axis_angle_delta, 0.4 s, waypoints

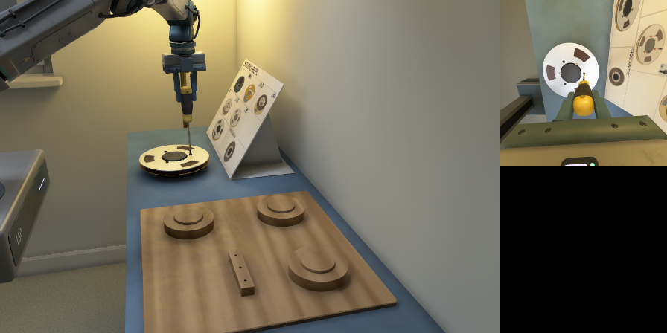R 504 474 1017, 1 0 -100, 100 9 1, 31. Base. Camera 379 -727 1320, 23 89 -40, 97 -25 0

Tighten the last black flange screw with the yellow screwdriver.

position: 0.1 0.3 -0.4; rotation: 0.01 0.00 -1.00 54.2; gripper: 2.2
